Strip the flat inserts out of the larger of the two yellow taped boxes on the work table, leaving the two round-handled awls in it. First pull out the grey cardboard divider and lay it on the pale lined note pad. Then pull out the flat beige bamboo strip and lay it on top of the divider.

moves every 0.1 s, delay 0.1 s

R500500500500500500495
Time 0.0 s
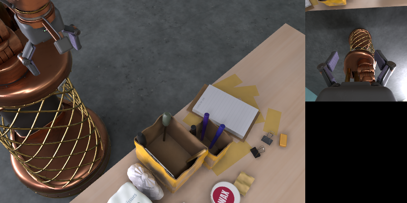C558 R449623355500600500426500433096e404548392

R504503497
R511507491501500499483
R520513484502500498500
R529519478502500498481
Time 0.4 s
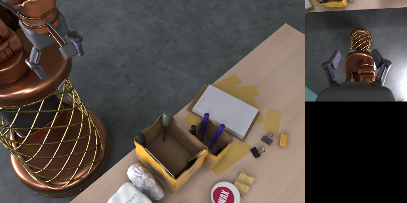C558 R453626352501600502426502433078e408549387

R535524473502500497500
R538526471502499496479
R537528472502499496500
R538529472501500496482
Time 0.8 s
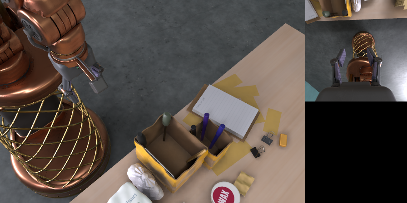C558 R468636340504600506427507432054e421557371

R537529472501500496500
R537529472502500496479
R537531473502500496500
R537531474501500496486
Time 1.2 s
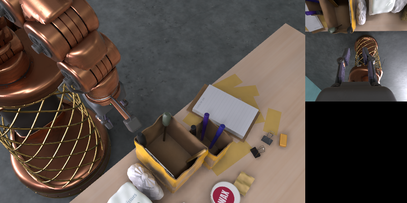C558 R484649328508599510427512433030e435567357

R536533475501499496500
R536535476502499495500
R532537480502500495500
R529536484501500496500
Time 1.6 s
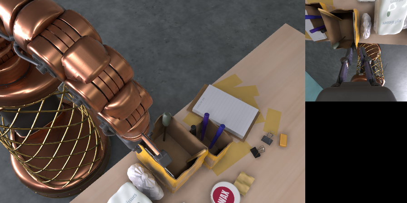C558 R499663318512598514428518433022e447582344

R521532490500500497500
R512525496
R505514499
R502505500500500499500
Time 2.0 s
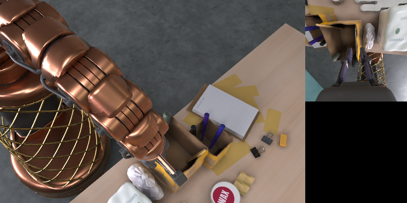C558 R505674316514598514429520433022e452590340

R500501500
R500500500
R500500500500500500497
R500504501
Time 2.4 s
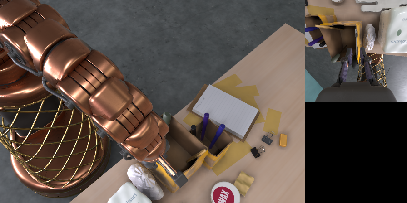C558 R505674316515598514429521433021e452590340

R501510502500500500496
R502515503
R502516503
R502515502
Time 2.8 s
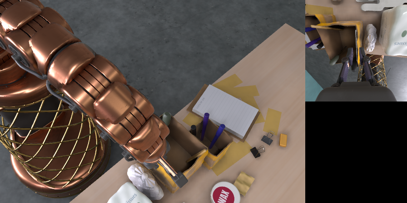C558 R506680317514598515429520433017e454593340

R502512501
R502507501
hold
R500500500
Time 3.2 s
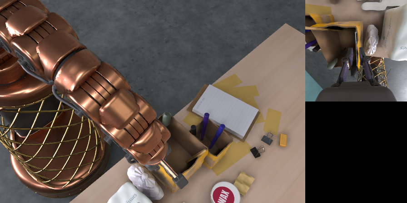C558 R507683317515598514429520433017e455594340

R499500499500500500482
hold
R500500500
hold
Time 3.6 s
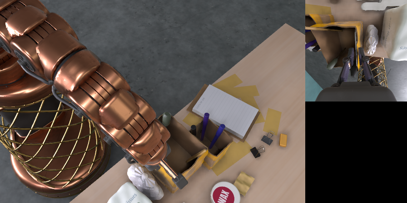C558 R506683317515598514429520433005e455595340

hold
hold
hold
hold
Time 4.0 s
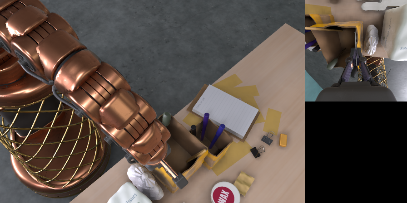C558 R506683317515598514429520433001e455595340

R500497500
R500489501
R501479501
R502466501
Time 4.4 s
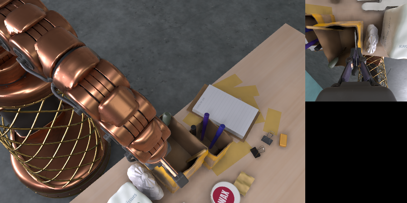C558 R507679317515598514429520433001e454592341

R502456501
R501451503500500500500
R503450502
R503453502
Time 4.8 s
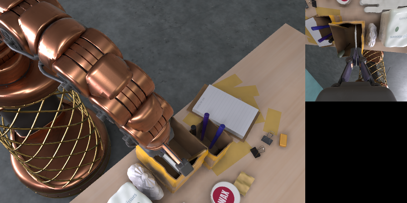C558 R507658318515598513429520433001e451583344

R502459502
R501470502
R502481501
R501493501
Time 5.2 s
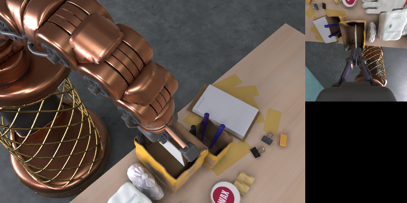C558 R508644319515598514429520433001e451580344

hold
hold
R503492505496497498500
R507482511492493496500
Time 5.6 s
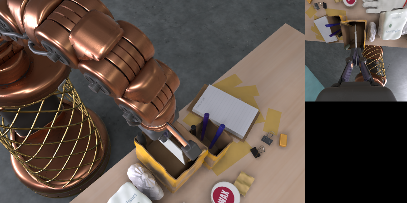C558 R509643319516598512430520431001e451579346

R512473519487490495500
R515472524484488495500
R519473532481487494500
R521477535481486493500
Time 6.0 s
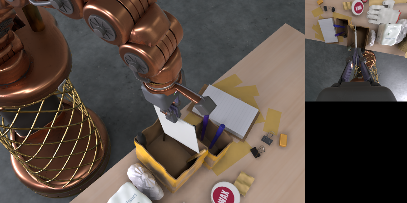C558 R515632330523597493444507417001e450569363

R523484538481486494500
R525490540481487494500
R527498541480487494500
R526504542480487494500
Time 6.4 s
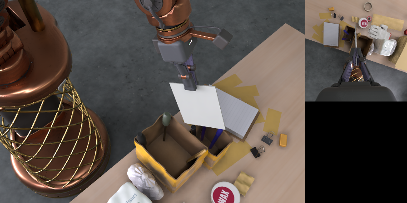C558 R526627346535589472462486409001e449565387

R525513542480487495500
R525517542480487496500
R525525539480488497500
R524530538480488498500
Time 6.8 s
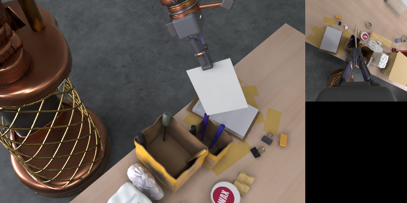C558 R537634364546576454477460411001e452573411

R521536536479488498500
R520539534479487499500
R518544530479488500500
R515547526480489500500
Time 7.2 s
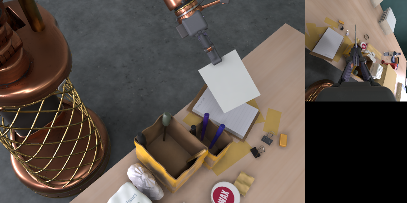C558 R546650378556559442491435425001e456594431

R511546521482490501500
R508542516484490502500
R507540513485491502500
R505540510486492502500
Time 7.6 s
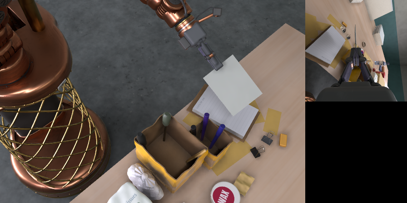C558 R550668385564545437502417444001e458614440

R504540510486492502500
R503539509485492502500
R502542506483492502500
R502543504482491502500
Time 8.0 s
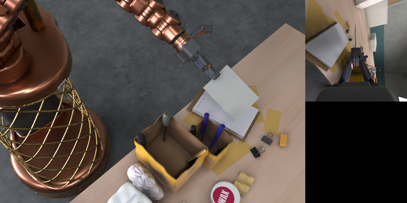C558 R551686388570532436510407465001e462629443

R501546503482491502500
R499544501483492501500
R498534500489494501500e512530496
R498522500e510515498
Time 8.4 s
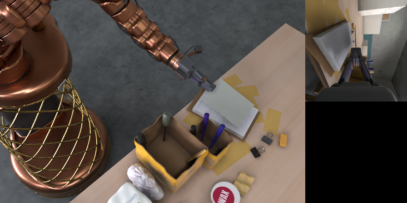C558 R551703389577519439515402488001e466645442

R498511500e506505500
hold
hold
R500499499
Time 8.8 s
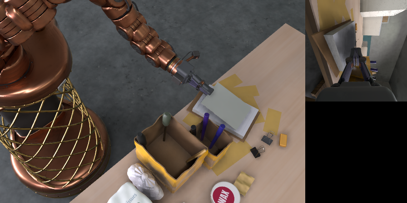C558 R551706389577519439515402488001e468647442

R500500499
R500504500
R500507500500500500514
R500506500500500500508
hold
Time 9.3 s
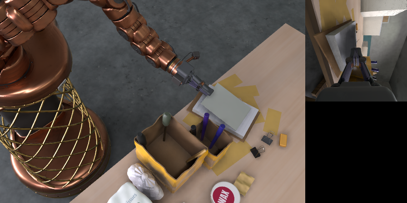C558 R551708389577519439515402488005e469648441

hold
R500500499501500501500e504495501
R500501499505500507500e506481500
R500502500510500513500
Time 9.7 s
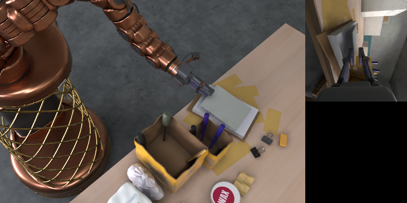C558 R551709389577522440517402487014e470645441

R500501500513500515500
R499501500513500516500
R498501501513500517500
R498500501513500516500
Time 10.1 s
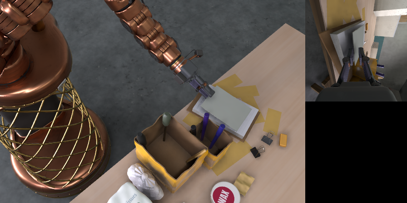C558 R551710389569547445537412471014e473630436

R497499502511500514500
R496500503510500513500
R493499504509500512500
R489497507507500509500
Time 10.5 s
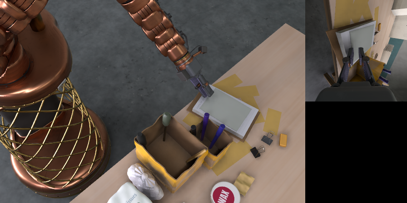C558 R550709390558568455553426458014e478616424

R489496508505500506500
R493498504
Re497500506
hold
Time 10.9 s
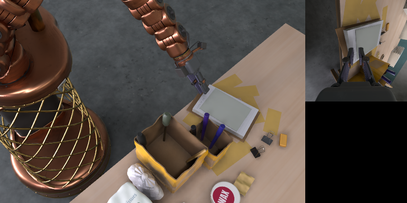C558 R546708393553574459558433454014e477613423

hold
hold
R500491500503503499500
R500482499506507498500
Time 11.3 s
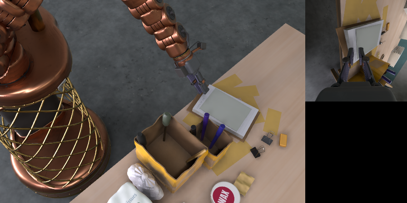C558 R546708393552575459558433453014e477612423

R500472496510512497500
R499467493512516497505
R497464489514517497500
R497464487514517497510
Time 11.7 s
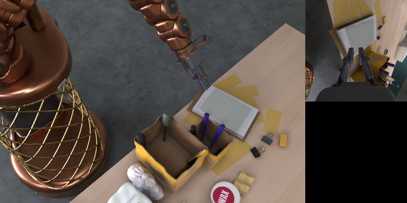C558 R546696391548579461545440434016e474600413

R497465481513518497500
R496468479512519497507
R495472475512519497500
R496472473512519497508
